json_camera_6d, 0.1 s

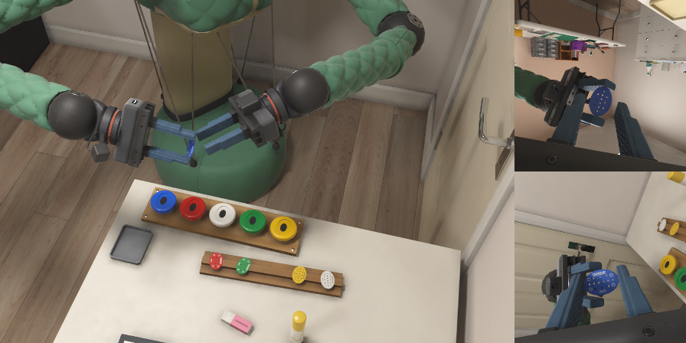R -128 -44 1082, 96 27 6, -27 88 39, 39. L -92 -57 1095, -88 45 -14, 42 59 -69, 36. Camera 1101, 1 -63 -78
{"right": {"position": [-0.128, -0.044, 1.082], "rotation": [-0.054, 0.395, -0.917, -0.268, 0.879, 0.394], "gripper": 0.039}, "left": {"position": [-0.092, -0.057, 1.095], "rotation": [0.226, 0.665, 0.712, 0.418, 0.594, -0.688], "gripper": 0.036}}

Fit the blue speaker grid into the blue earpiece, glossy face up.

{"right": {"position": [-0.130, -0.054, 1.078], "rotation": [-0.143, 0.452, -0.880, -0.243, 0.846, 0.474], "gripper": 0.036}, "left": {"position": [-0.095, -0.055, 1.094], "rotation": [0.200, 0.738, 0.644, 0.351, 0.560, -0.751], "gripper": 0.036}}
